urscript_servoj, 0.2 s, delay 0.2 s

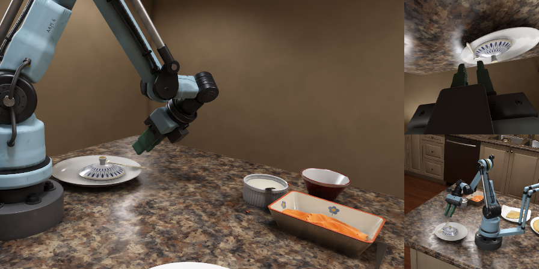R joints -13 26 145 39 112 66, 234 185 76, -50 48 -72, -69 -72 0, 22. Camera 150 -626 309, 26 94 -24, 97 -24 8
servoj([-0.2353, 0.4496, 2.5363, 0.6836, 1.9565, 1.1441])
rq_move(194)

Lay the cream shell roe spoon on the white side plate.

servoj([-0.2199, 0.3380, 2.3854, 0.6800, 1.9661, 1.1319])
